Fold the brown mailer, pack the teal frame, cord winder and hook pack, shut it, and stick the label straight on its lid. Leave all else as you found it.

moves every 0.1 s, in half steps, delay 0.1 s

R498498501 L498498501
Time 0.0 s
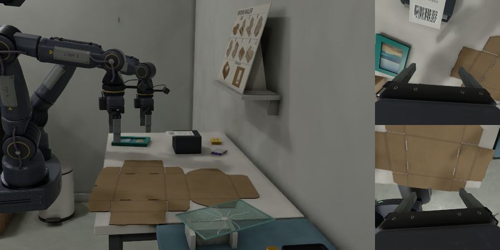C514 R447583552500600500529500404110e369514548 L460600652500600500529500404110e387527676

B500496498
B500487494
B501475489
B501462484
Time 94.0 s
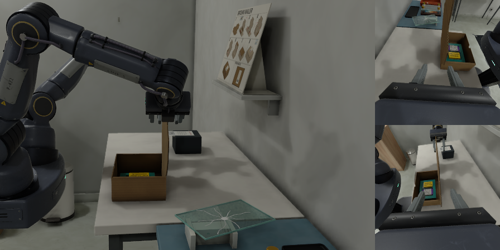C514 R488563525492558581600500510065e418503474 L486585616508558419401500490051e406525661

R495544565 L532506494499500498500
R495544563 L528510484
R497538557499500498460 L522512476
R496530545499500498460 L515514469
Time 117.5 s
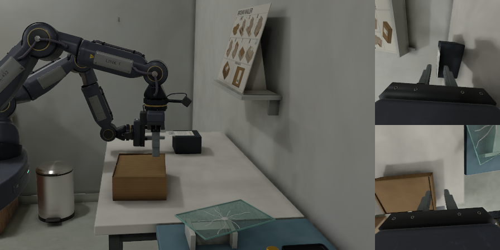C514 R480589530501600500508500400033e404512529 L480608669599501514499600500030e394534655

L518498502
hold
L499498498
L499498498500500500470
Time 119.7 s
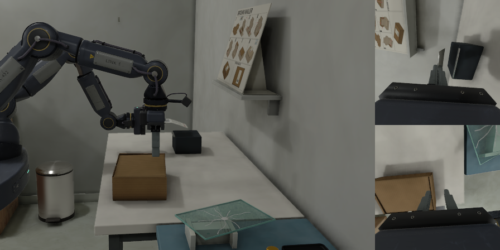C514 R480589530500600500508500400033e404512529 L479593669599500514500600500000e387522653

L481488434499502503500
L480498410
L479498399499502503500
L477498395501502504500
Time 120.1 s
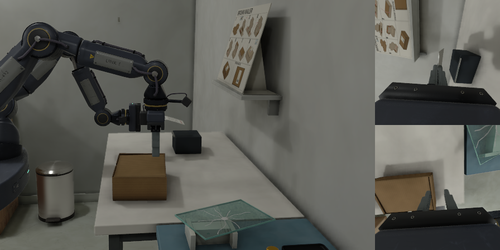C514 R480589530500600500508500400033e404512529 L475589658599501513499600500000e385517649

L478498393501502504500e507486462
L477498395501502504500
L478500393498502504500
L477500395499502503500
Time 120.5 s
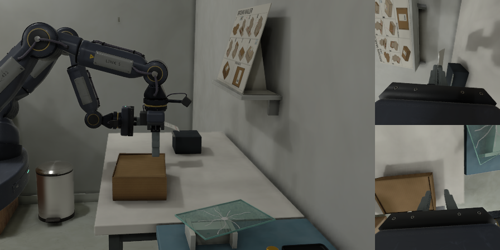C514 R480589530500600500508500400033e404512529 L471589636599505512495600500000e386514641

L477500391501502504500
L477500395501502504500
L477498395499502506500
L477500395e514502448
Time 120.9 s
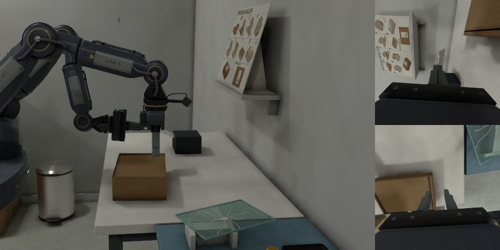C514 R480589530500600500508500400033e404512529 L467589614599508511492600500000e389512629

L478498397499502503500
L478500397499502503500
L476498394499504506500
L476502394
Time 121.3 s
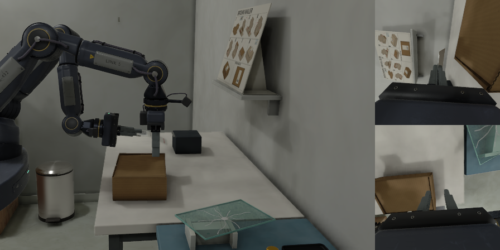C514 R480589530500600500508500400033e404512529 L462590589599511509489599499000e391513614

L480504396499502503500e511514436
L484510403e515522438
L487514411e515526438
L491514427500500500500e510524446
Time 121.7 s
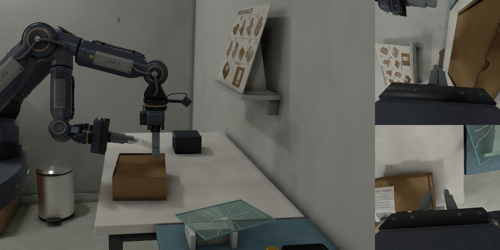C514 R480589530500600500508500400033e404512529 L459591570599513508487599499000e393515604

L492512443e508520457
L495506470e505512478
R498498501
L497498499
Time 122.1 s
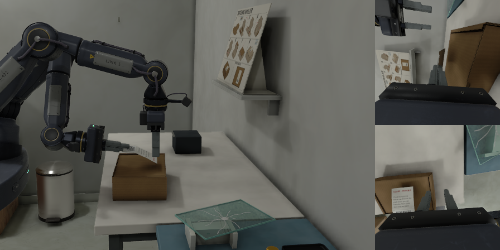C514 R480589530501600500508500400033e404512529 L457594558599514508486599499000e394519595

hold
R496498505 L498500501
R494502528500498500500 L502506506500502500500
R491506556 L504516509498504501500
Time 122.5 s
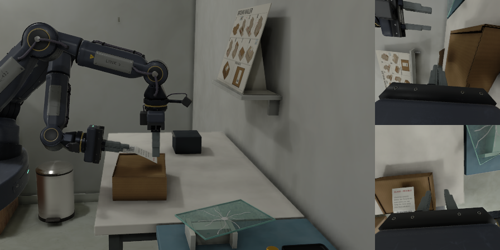C514 R480589530500600500508500400033e404512529 L457594558599514508486599499000e394519594

R487508580 L503524508
R483510592 L501526504
R482516597 L496526501
R483524595 L491526501
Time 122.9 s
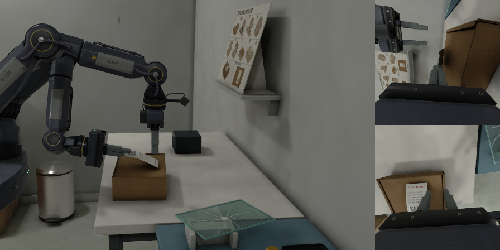C514 R478591544500600500509500400033e402513535 L458598559599514506486599499000e396522594

R487542568501500502500 L491522501
R491556542 L493518500
R495558518 L497514499
R497550507 L497508499
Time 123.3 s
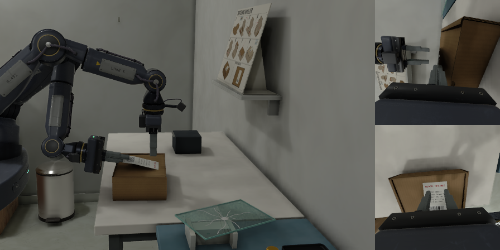C514 R476599559499600500508500400033e403516543 L457603559599514506486599499000e398525592

R498538501
R497530499e508514512 L497500499500500500515
R497516499
hold
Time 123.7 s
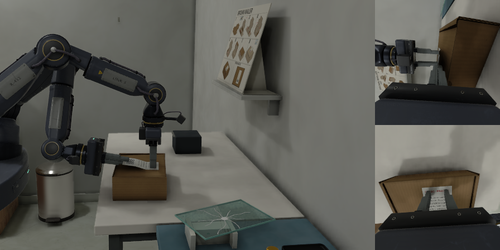C514 R476608560499600500508501400033e405519545 L457604559599514506486599499000e399526591

hold
L498500501
L498498501
L498494501
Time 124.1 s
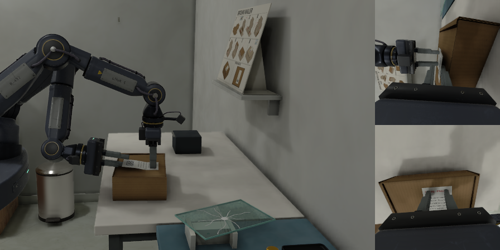C514 R476608560500600500508500400033e405519545 L457604559599514506486599498014e399526591

L496492501
R497504499 L488490500
R497490499 L470492498
R489474498500500500500 L454490499502500499540e493492497
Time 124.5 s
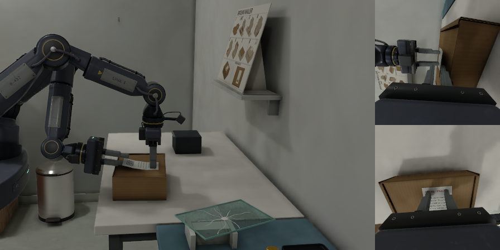C514 R476608560500600500508500400033e405519545 L456603559599514506486599499015e398525591

R459470496 L447484511502500499540
R433482496 L449478528500500500540
R446504497 L462476556500500500540
R475522498 L476476580500500500540
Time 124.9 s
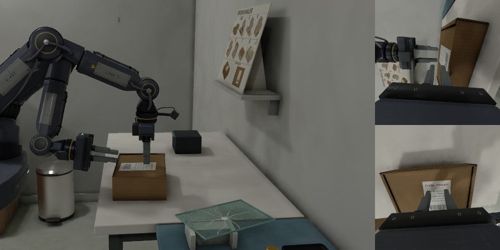C514 R467604559500600500508500400033e397512544 L445600563599514506486599499015e395520594

R496528501 L487476594500500500540e489468567
R498522501 L489476593500500500540e488468573
L487474597500500500540e480468575
R497504499 L486476592500500500532e475470571
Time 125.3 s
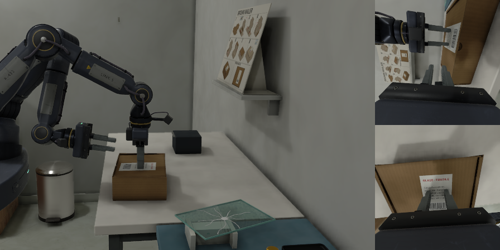C514 R466609559500600500508500400033e398513544 L443596579599514506486599499027e393515605

R494488499 L488476589e469474570
R487472499 L490480576
R460468497 L491482563
R436480494 L492484550
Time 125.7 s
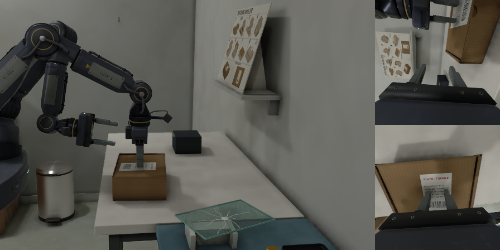C514 R465606559500600500508500400033e397511544 L441591597599515506485599499059e387509619

R446506494 L494490528
R476524496 L497496509
R497528499
R500522500
